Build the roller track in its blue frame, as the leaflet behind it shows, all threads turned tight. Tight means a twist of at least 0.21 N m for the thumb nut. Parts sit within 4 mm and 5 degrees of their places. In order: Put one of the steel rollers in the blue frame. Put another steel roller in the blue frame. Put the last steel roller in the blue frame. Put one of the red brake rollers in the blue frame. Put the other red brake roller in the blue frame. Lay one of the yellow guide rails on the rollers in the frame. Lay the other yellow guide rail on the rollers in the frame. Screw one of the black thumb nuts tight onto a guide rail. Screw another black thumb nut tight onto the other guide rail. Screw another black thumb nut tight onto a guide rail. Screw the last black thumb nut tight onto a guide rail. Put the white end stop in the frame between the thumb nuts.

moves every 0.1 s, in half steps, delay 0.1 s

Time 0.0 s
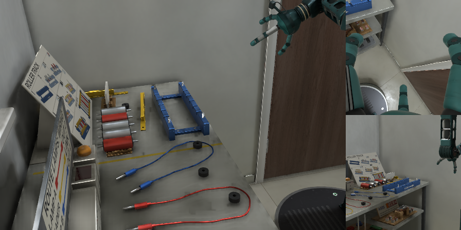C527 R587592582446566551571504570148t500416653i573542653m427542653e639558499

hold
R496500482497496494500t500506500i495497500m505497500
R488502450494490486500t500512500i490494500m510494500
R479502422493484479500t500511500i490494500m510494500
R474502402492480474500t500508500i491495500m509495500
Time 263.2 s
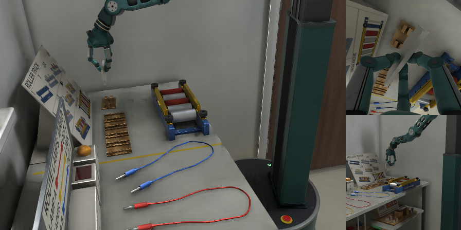C527 R426609572500600500599500515010t500485652i511506651m489506651e506531571

R500476500i502499500m499498500e492452500
R500490500t500506498i500498500m500498500
Rt500506497i499497499m501497499
Rt500507497i498496499m502496498
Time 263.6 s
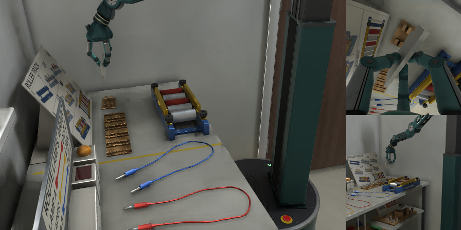C527 R426605572500600500599500515011t500485652i512507651m489506652e504522571

Rt500505497i499497499m501497498
Rt500505498i500497500m500497499
R503500500500500503500t500504498i501497500m499498500
R511500503500492511500t500507497i499497499m501497499
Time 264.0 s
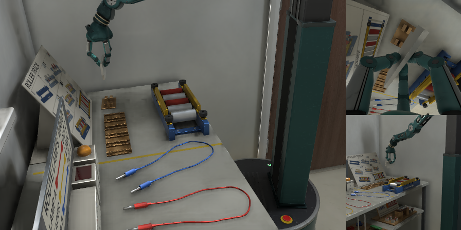C527 R426605572500600500599500515010t500485652i512507651m489506651e504523571

R521502504503486520500i499496499m501496499
R525500506504484524500t500506497i499497499m501497499
R531500506505480528500i500497499m500497499
R542502509510470538500t500505498i500497500m500497500
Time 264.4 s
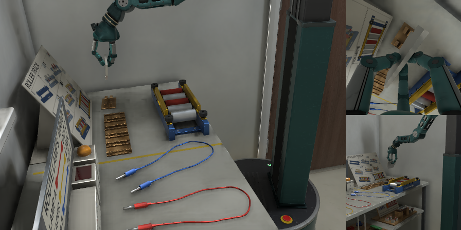C527 R430605573482598502595517527010t500486652i511507651m489506651e522538571

R552506513514464545500i500497500m500497500
R559506515518462547500i500497499m500497499
R561504516524462544500t500505498i500497499m500497499
R562504518528460540500t500503498i501498499m499498500
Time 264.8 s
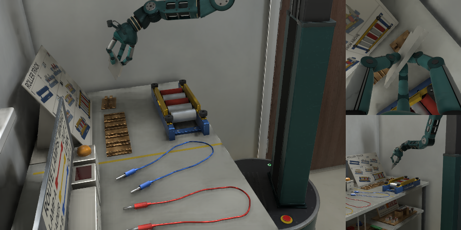C527 R440606575454588504577538551010t500485652i511507651m489506651e542548572

R575506522538452533500i501498500m499499500
R589508525549446524500t500504498i501498500m499498500
R595504525552442505500t500506497i499497499m501497499
R595504525550440482500t500508497i497495498m503495498
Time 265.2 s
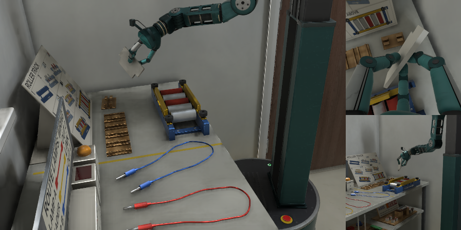C527 R457606580434574508544530585011t500485652i512507651m489506651e562552570

R586506525541442459500i497495498m503495498
R576508523532446441500i497495498m503495498
R563508525519452431500t500506497i498496499m502496499
R555512525511458428500t500505497i500497499m500497499
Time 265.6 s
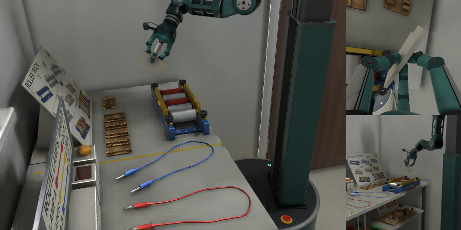C527 R476608584456590505507498600009t500486652i511506651m490506651e563552570

R542522520505464436500t500504498i501498500m499498500
R534532514500472452500i501498500m499498500
R523540509499482467500i500498500m500498500
R513544504499490482500t500505498i500497499m500497499
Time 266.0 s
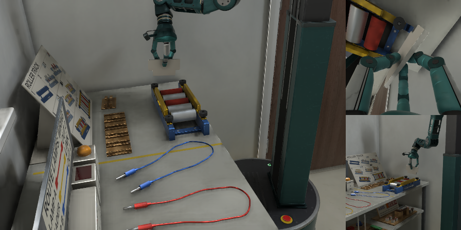C527 R486615588496600500480499598011t500485652i512507652m489506651e545548578

R506544503500496492500i500497499m500497499
R501540501t500504498i500498499m499498499
R500524500i501498500m499498500
Rt500506498i500497500m500497500
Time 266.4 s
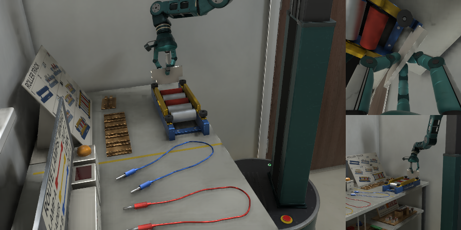C527 R487623588500600500478500597011t500485652i512507651m489506651e541547580

R500500500500500500500t500507497i498496499m502496499
Ri498496498m502496498
Rt500505497i499497499m500497499
Rt500503498i501498500m499498500
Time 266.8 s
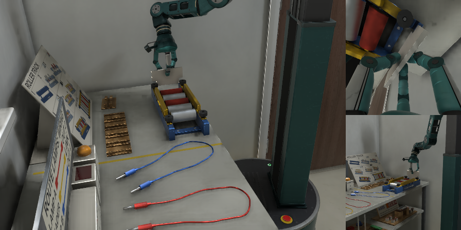C527 R487623588500600500478500597010t500486652i511506651m489506651e541547580

R500506500i502499500m499499500
R500516500499500501500t500505497i500497499m500497499
R499522501t500507497i498496498m501497498
R500524500t500507497i497495498m503495498
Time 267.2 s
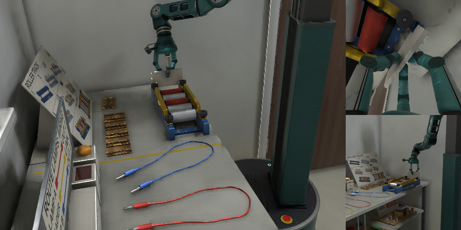C527 R487626588499600500478500597011t500485652i512507651m489506651e541547580

R500526500t500509496i495494497m505494497
R500526500i495494497m505494497
R500522500i496494497m504494497
R500518500t500508497i497495498m503495498
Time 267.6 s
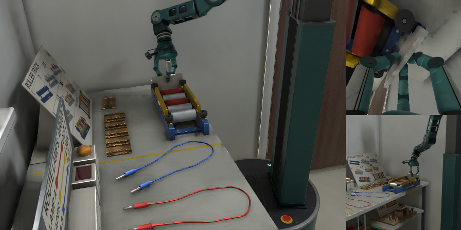C527 R487632588499600499478500597009t500486652i510506651m490506650e537545582

R500510500i498495498m502495498
Rt500507497i499496499m502495499
Ri500496499m501496499
Rt500506497i501497499m500497499
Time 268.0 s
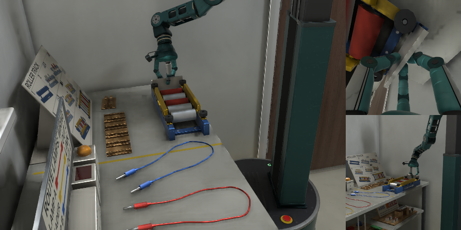C527 R487633588499600499478500597009t500486652i511506651m490506651e537545582

Rt500504498i501498500m499498500
Rt500501499i500499500m500499500
Rt500499500
Rt500499500i501500500m499500500
Rt500499500i502501500m498501500
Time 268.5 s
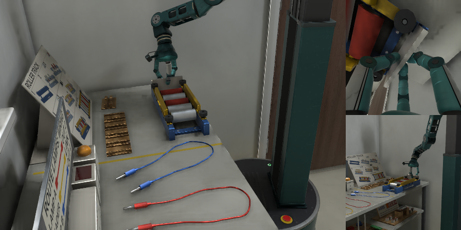C527 R487633588499600500478500597011t500484652i511506651m489506651e537545582

Rt500498500i503502500m497502500
Rt500495499i506503500m494504500
Rt500492500i508505501m491505501
Ri507504501
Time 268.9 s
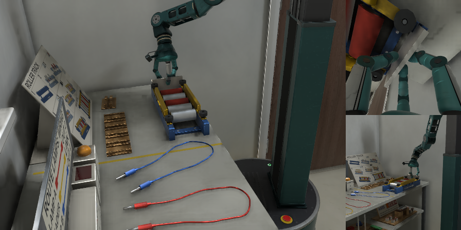C527 R487633588499600500478500597020t500480652i515509651m485509651e537545582

Ri505503501m495503501
hold
hold
R500498500
hold
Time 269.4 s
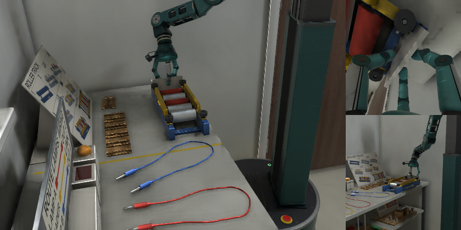C527 R487633588499600500478500597033t500475652i522512652m479512652e537545582

hold
hold
R500474500
R501450499
R509446497501500507500
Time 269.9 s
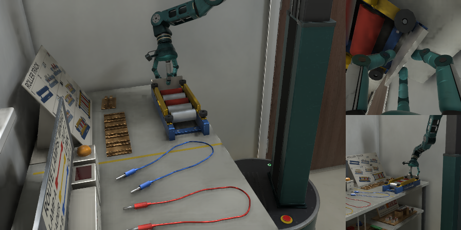C527 R486631588499600499478500597033t500475652i522512652m479512652e538545581

R518452496504500518500
R534462492508500534500
R548470489512500547500
R552476488514500551500
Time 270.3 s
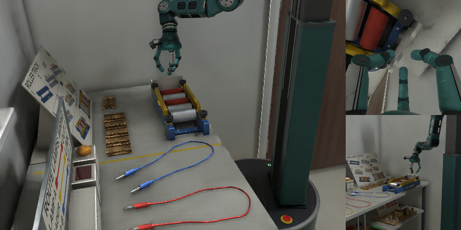C527 R490620587485599503478494597033t500475652i522512652m478512652e553551575

R547480488514500548500
R533484490511500537500
R516492496505500520500
hold
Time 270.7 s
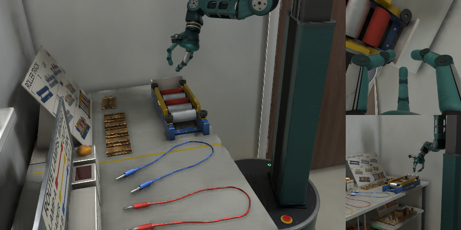C527 R499615585452587512483478596033t500475652i522512652m478512652e580552561

hold
hold
hold
hold
